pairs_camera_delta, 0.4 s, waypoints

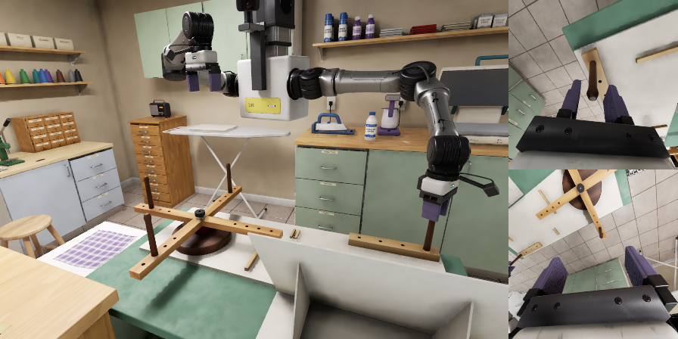R -159 -261 843, 4 94 33, -77 -18 61, 94. L 489 116 720, 4 94 33, -81 23 -54, 39. Base. Camera 520, -4 -94 -33

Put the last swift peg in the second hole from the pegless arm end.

R: position x=+0 y=+0 z=+0 | L: position x=+2 y=+34 z=+13 rotation rx=-0.4 ry=-0.1 rz=-0.2 grip=-11 | base forward=+0 left=+0 turn_left=+0.0
